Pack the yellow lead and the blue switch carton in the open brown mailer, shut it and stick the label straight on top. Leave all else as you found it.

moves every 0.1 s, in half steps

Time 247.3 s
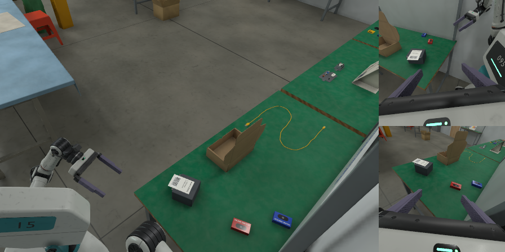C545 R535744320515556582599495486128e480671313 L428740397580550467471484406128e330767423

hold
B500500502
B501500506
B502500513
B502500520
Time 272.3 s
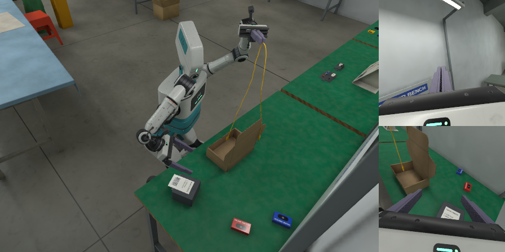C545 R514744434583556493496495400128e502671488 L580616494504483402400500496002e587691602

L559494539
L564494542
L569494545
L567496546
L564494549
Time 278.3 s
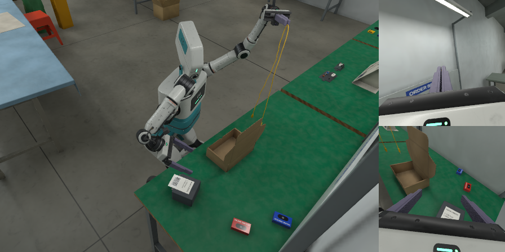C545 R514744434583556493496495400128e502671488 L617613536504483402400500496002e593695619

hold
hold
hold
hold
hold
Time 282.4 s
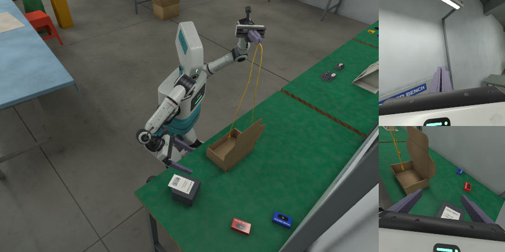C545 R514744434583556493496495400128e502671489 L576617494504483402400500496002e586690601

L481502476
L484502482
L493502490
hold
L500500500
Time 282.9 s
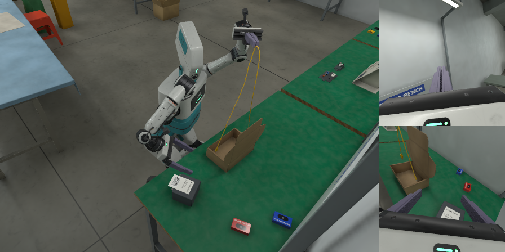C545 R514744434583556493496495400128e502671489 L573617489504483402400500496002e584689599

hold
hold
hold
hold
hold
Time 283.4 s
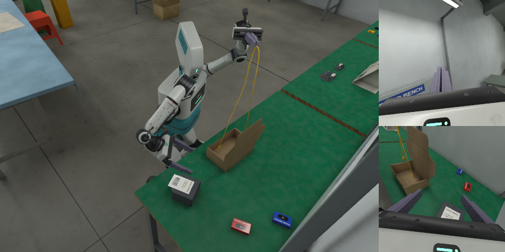C545 R514744434583556493496495400128e502671489 L573617490504483402400500496002e584689599

hold
hold
hold
hold
hold
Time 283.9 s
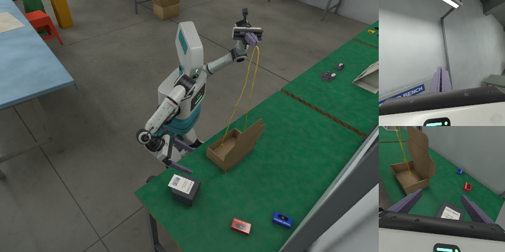C545 R514744434583556493496495400128e502671489 L573617490504483402400500496002e584689599

hold
hold
hold
hold
hold
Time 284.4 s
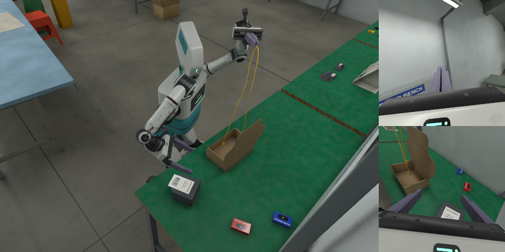C545 R514744434583556493496495400128e502671489 L573617490504483402400500496002e584689599

hold
hold
hold
hold
hold
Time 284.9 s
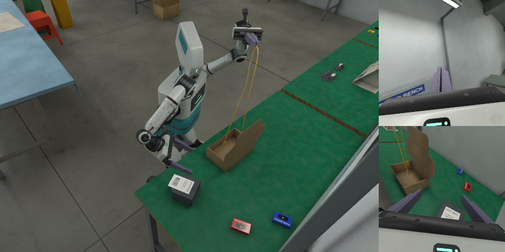C545 R514744434583556493496495400128e502671489 L573617490504483402400500496002e584689599

hold
hold
hold
hold
hold
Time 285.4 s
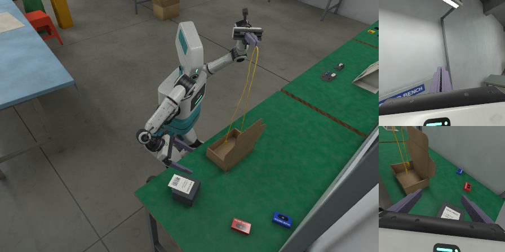C545 R514744434583556493496495400128e502671489 L573617490504483402400500496002e584689599

hold
hold
hold
hold
hold
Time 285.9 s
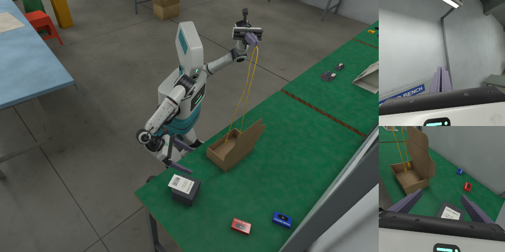C545 R514744434583556493496495400128e502671489 L573617490504483402400500496002e584689599

hold
hold
hold
hold
hold
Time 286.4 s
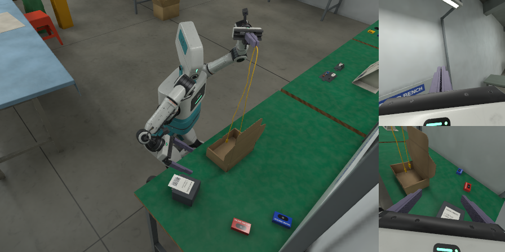C545 R514744434583556493496495400128e502671489 L573617490504483402400500496002e584689599

hold
hold
hold
hold
hold
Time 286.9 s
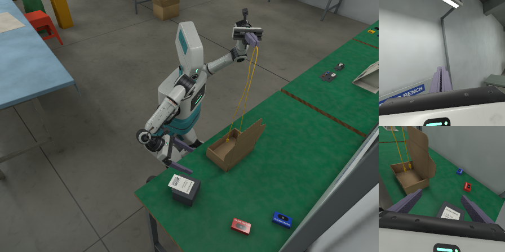C545 R514744434583556493496495400128e502671489 L573617490504483402400500496002e584689599

hold
hold
hold
hold
hold
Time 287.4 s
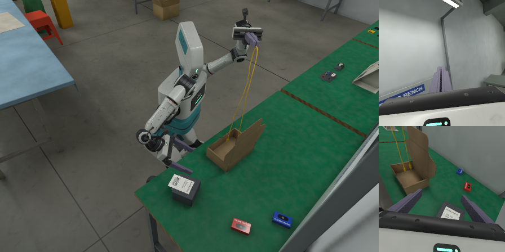C545 R514744434583556493496495400128e502671489 L573617490504483402400500496002e584689599

hold
hold
hold
hold
hold
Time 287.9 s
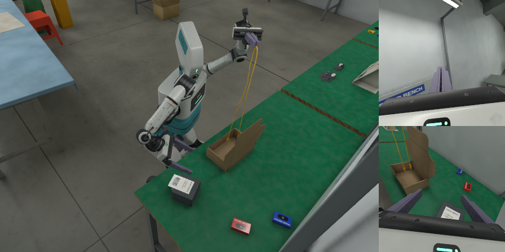C545 R514744434583556493496495400128e502671489 L573617490504483402400500496002e584689599

hold
L485510500
L467522501
L454532500
L452538499
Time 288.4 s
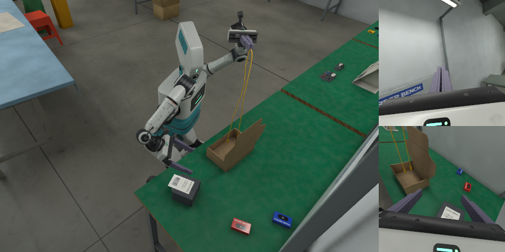C545 R514744434583556493496495400128e502671489 L567622490504482402400500496002e585690601

L456546492
L467554480
L482564466
L497568453
L513564442
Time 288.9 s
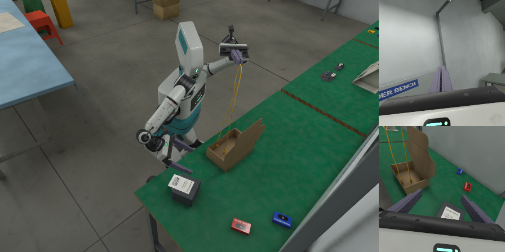C545 R514744434583556493496495400128e502671489 L560637483504482402400500496002e589694600

L526556437502502499500
L539542433504500499500
L550528434504500501500
L553530439506500500500
L553538452510502499500
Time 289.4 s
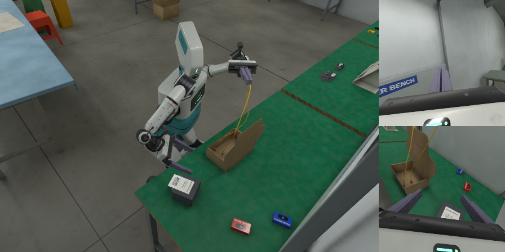C545 R514744434583556493495495400128e502671489 L571649465503486401400500497002e589701590

L543560475519502501500
L534582497525502501500
L527596513529504500500
L525606522531504500500
L525606528534504501500
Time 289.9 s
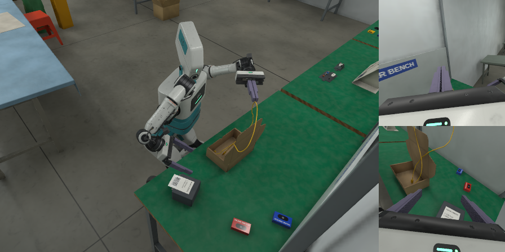C545 R514744434583556493496495400128e502671489 L580672464501509400400501499002e594707592

L524604535534504501500
L526598547529504500500
L531592558527504499500
L534588567527504499500
L535586571525504499500
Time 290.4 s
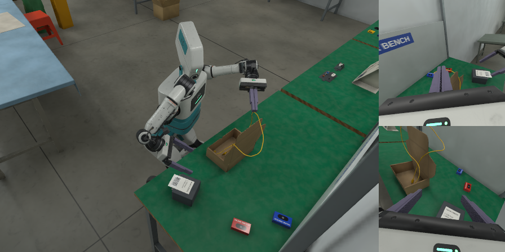C545 R514744434583556493496495400128e502671489 L588698478497535407400501503002e601715603

L535584573523504500500
L534584576523504500500
L534584576525504499500
L535584573525502499500e507522554
L533584572525502499500e503520555
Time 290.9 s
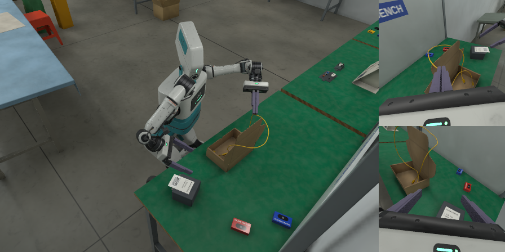C545 R514744434583556493496495400128e502671489 L598722499495554416400501506002e605724619

L528584569523504500500
L510580549523504500500
L489574526520502498500
L464568498518502499500
L448564477516502499500
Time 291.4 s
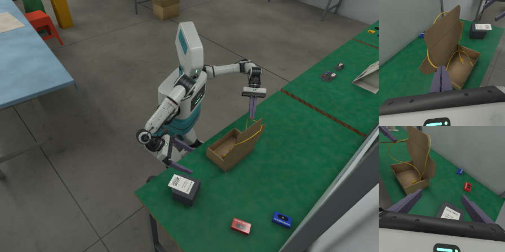C545 R514744434583556493496495400128e502672489 L598743509494569428400500509002e606728625

L441560461516502498500
L443554452514502498500
L446552442512500499500
L451550437510500499500
L450548435512502499500
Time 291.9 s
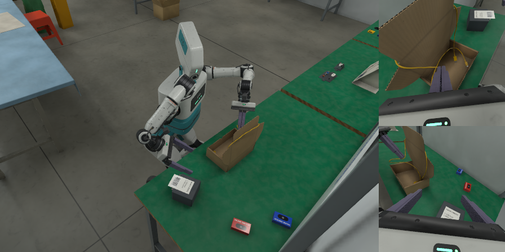C545 R514744434583556493495495400128e502672489 L583758495494578438400500510002e605727607

L450548435512502499500
L448550434510502499500
L450552435510502499500
L456550442512502499500
L461554451512502499500
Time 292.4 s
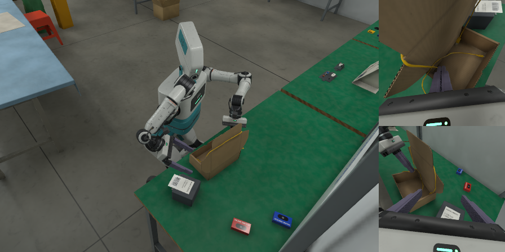C545 R514744434583556493495495400128e502672489 L570771478494585448401501512001e597726583

L469564463513502501500
L475570472513502501500
L479566479513502501500
L483558484511502501500
L490538493509502502500
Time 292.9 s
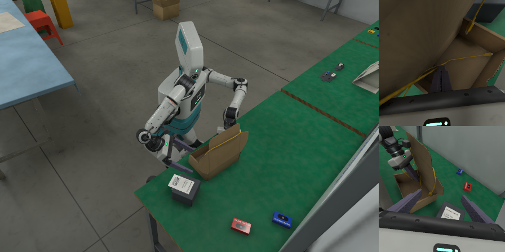C545 R514744434583556493495495400128e502672489 L564785471495590456401501512001e590730571

L495520497
hold
hold
hold
hold
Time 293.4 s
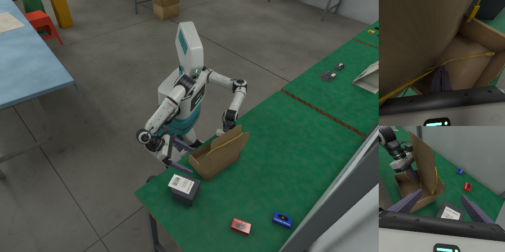C545 R514744434583556493496495400128e502672489 L563787470495591458401500513001e589731570

hold
hold
hold
hold
hold
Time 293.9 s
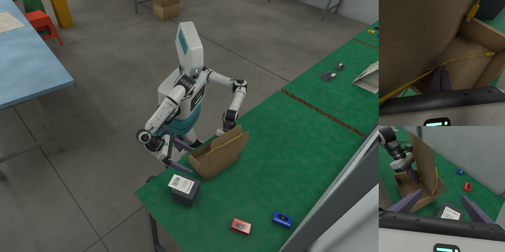C545 R514744434583556493496495400128e502672489 L563787470495591458401500513001e589731570

hold
hold
hold
hold
hold
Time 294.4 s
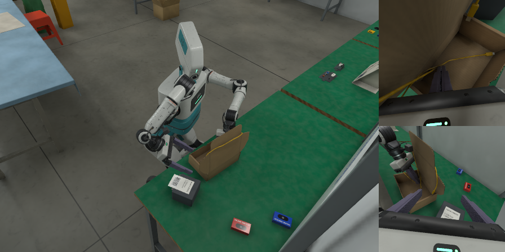C545 R514744434583556493496495400128e502672489 L563787470495591458401500513001e589731570

hold
hold
hold
hold
hold
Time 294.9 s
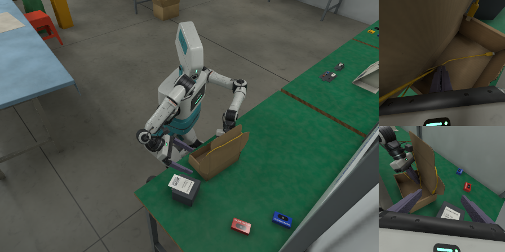C545 R514744434583556493496495400128e502672489 L563787470495591458401500513001e589731570

hold
hold
hold
hold
hold
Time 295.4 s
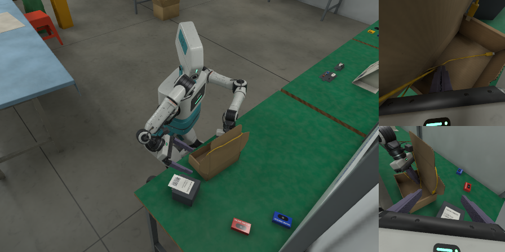C545 R514744434583556493496495400128e502672489 L563787470495591458401500513001e589731570

hold
hold
hold
hold
hold
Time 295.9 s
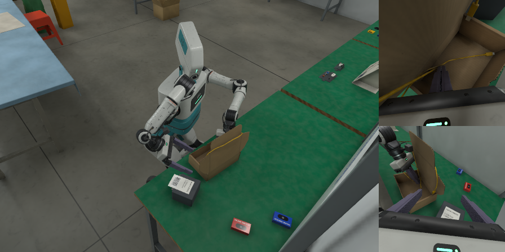C545 R514744434583556493496495400128e502672489 L563787470495591458401500513001e589731570

L514496504492490500500
L529488508484478501500
L541482511480472502500
L547478514480470502500
L549482519484474501500
